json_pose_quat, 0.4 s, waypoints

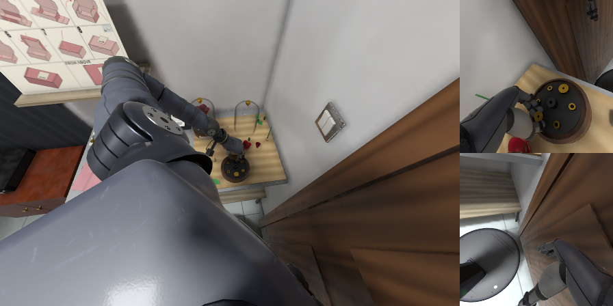R 152 -164 808, -43 0 -90, 89 15 -43, 96, tips 15 -12 123, 21 106 124, 4 106 125, -13 107 122, -28 104 102. L 339 318 857, 0 0 -100, -65 76 0, 14, tips 15 -32 125, 24 -62 126, 6 -60 125, -10 -42 56, -22 -41 51. Base. Head 51 60. Camera 92 52 1538, 31 38 -87, 77 -63 0
{"right": {"position": [0.152, -0.164, 0.808], "rotation": [0.168, -0.637, -0.738, 0.143], "gripper": 0.096, "thumb": [0.015, -0.012, 0.123], "index": [0.021, 0.106, 0.124], "middle": [0.004, 0.106, 0.125], "ring": [-0.013, 0.107, 0.122], "little": [-0.028, 0.104, 0.102]}, "left": {"position": [0.339, 0.318, 0.857], "rotation": [0.001, 0.343, -0.939, 0.000], "gripper": 0.014, "thumb": [0.015, -0.032, 0.125], "index": [0.024, -0.062, 0.126], "middle": [0.006, -0.060, 0.125], "ring": [-0.010, -0.042, 0.056], "little": [-0.022, -0.041, 0.051]}, "base": [0.000, 0.000, 0.000], "head": [0.885, 1.051]}

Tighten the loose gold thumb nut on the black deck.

{"right": {"position": [0.153, -0.164, 0.808]}, "left": {"position": [0.338, 0.317, 0.856], "rotation": [0.003, 0.194, -0.981, -0.003], "gripper": 0.000, "thumb": [0.016, -0.045, 0.121], "index": [0.023, -0.054, 0.124], "middle": [0.006, -0.056, 0.123], "little": [-0.022, -0.042, 0.051]}, "head": [0.883, 1.050]}
